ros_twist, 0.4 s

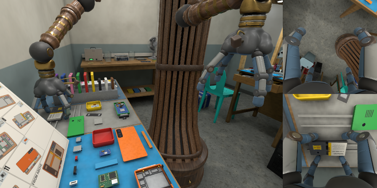R 454 -702 18, 0 0 -100, 91 -42 0, 109, tips 0 -64 179, 65 0 179, 0 64 179, -65 0 179. L 586 16 214, 0 0 -100, 0 -100 0, 195, tips 0 110 179, 110 0 179, 0 -110 179, -110 0 179. Base. Camera 1037 -287 362, -93 -1 -37, -2 100 2

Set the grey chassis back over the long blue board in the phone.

right_twist: {linear: {x: 0.000, y: 0.000, z: 0.000}, angular: {x: 0.00, y: 0.00, z: 0.00}}
right_gripper: {position: 0.082}
right_thumb: {thumb_x: 0.000, thumb_y: 0.037, thumb_z: 0.000}
right_index: {index_x: -0.036, index_y: 0.000, index_z: 0.000}
right_middle: {middle_x: 0.000, middle_y: -0.037, middle_z: 0.000}
right_ring: {ring_x: 0.036, ring_y: -0.001, ring_z: 0.000}
left_twist: {linear: {x: 0.000, y: 0.000, z: 0.000}, angular: {x: 0.00, y: 0.00, z: 0.00}}
left_gripper: {position: 0.195}
left_thumb: {thumb_x: 0.000, thumb_y: 0.000, thumb_z: 0.000}
left_index: {index_x: 0.000, index_y: 0.000, index_z: 0.000}
left_middle: {middle_x: 0.000, middle_y: 0.000, middle_z: 0.000}
left_ring: {ring_x: 0.000, ring_y: 0.000, ring_z: 0.000}
cmd_vel: {linear: {x: 0.000, y: 0.000}, angular: {z: 0.000}}
